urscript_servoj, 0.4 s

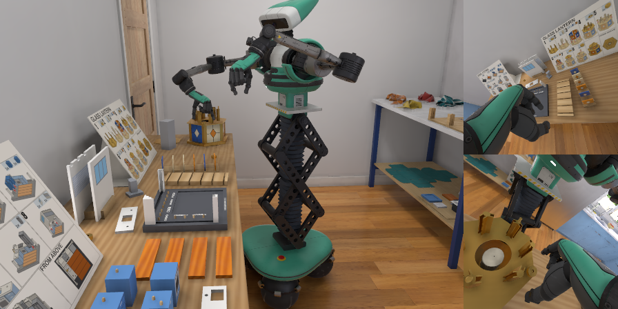R joints 85 20 -92 69 122 -93 -106, 436 -30 150, 1 1 -100, -90 44 0, 58, tips 16 -3 125, 15 97 126, 6 43 75, -10 41 66, -21 40 59. L joints 117 100 -92 117 81 -79 25, 398 447 334, -2 0 -100, -99 -15 2, 15, tips 15 -26 124, 15 -68 125, 7 -43 74, -10 -40 66, -21 -39 60. Torso joints 370. Base. Camera 822 1744 513, -27 -92 -30, -96 29 -2
servoj([1.4884, 0.3457, -1.6132, 1.1993, 2.1291, -1.6244, -1.8439]) # right
rq_move(100) # right
set_thumb([0.016, -0.003, 0.125]) # right
set_index([0.015, 0.097, 0.126]) # right
set_middle([0.006, 0.043, 0.075]) # right
set_ring([-0.010, 0.041, 0.066]) # right
set_little([-0.021, 0.040, 0.059]) # right
servoj([2.0339, 1.7418, -1.6102, 2.0361, 1.4138, -1.3851, 0.4378]) # left
rq_move(216) # left
set_thumb([0.015, -0.026, 0.124]) # left
set_index([0.015, -0.068, 0.125]) # left
set_middle([0.007, -0.043, 0.074]) # left
set_ring([-0.010, -0.040, 0.066]) # left
set_little([-0.021, -0.039, 0.060]) # left
set_torso([0.370])
set_base([0.000, 0.000, 0.0000])

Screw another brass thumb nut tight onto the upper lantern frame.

servoj([1.4807, 0.3453, -1.6149, 1.1968, 2.1235, -1.6200, -1.8491]) # right
rq_move(164) # right
set_thumb([0.015, 0.016, 0.125]) # right
set_index([0.014, 0.082, 0.125]) # right
set_ring([-0.010, 0.041, 0.065]) # right
set_little([-0.021, 0.039, 0.059]) # right
rq_move(215) # left
set_thumb([0.015, -0.027, 0.124]) # left
set_ring([-0.010, -0.039, 0.065]) # left
set_little([-0.022, -0.039, 0.059]) # left
set_base([0.000, 0.000, -0.0002])
